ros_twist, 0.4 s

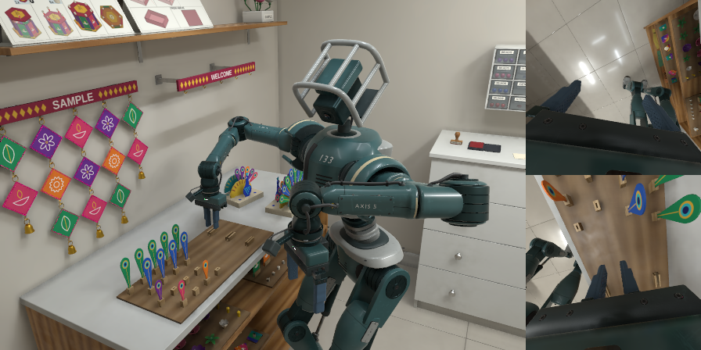R 399 -269 907, 3 3 -100, 60 -80 -1, 24. L 361 408 1080, 0 0 -100, 0 -100 0, 110. Base. Camera 688 1059 1632, -32 -87 -37, -93 36 -3

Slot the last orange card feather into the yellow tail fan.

right_twist: {linear: {x: 0.089, y: 0.213, z: -0.010}, angular: {x: 0.02, y: -0.04, z: 0.06}}
right_gripper: {position: 0.024}
left_twist: {linear: {x: 0.000, y: 0.000, z: 0.000}, angular: {x: 0.00, y: 0.00, z: 0.00}}
left_gripper: {position: 0.110}
cmd_vel: {linear: {x: 0.000, y: 0.000}, angular: {z: 0.000}}
